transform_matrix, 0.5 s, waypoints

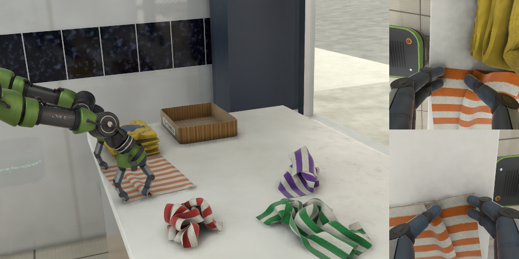R 552 -129 21, 0 0 -100, -100 -1 0, 40, tips 0 -29 146, 12 28 147, -12 28 147. L 528 159 18, 1 0 -100, 100 4 1, 31, tips 0 24 145, 12 -23 147, -12 -24 146. Base. Camera 340 -1486 644, 28 91 -30, 95 -30 -5
right matrix: 0.005 -1.000 0.003 0.552 -1.000 -0.005 -0.003 -0.129 0.003 -0.003 -1.000 0.021; gripper: 0.040; thumb: 0.000 -0.029 0.146; index: 0.012 0.028 0.147; middle: -0.012 0.028 0.147
left matrix: -0.040 0.999 0.013 0.528 0.999 0.040 -0.004 0.159 -0.005 0.013 -1.000 0.018; gripper: 0.031; thumb: 0.000 0.024 0.145; index: 0.012 -0.023 0.147; middle: -0.012 -0.024 0.146
base: 0.000 0.000 0.000

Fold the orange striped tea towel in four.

right matrix: 0.005 -1.000 0.003 0.553 -1.000 -0.005 -0.003 -0.129 0.003 -0.003 -1.000 0.021; thumb: 0.000 -0.029 0.145
left matrix: -0.041 0.999 0.000 0.522 0.999 0.041 0.001 0.159 0.001 0.000 -1.000 0.022; gripper: 0.041; thumb: 0.000 0.029 0.145; index: 0.012 -0.029 0.147; middle: -0.012 -0.029 0.147
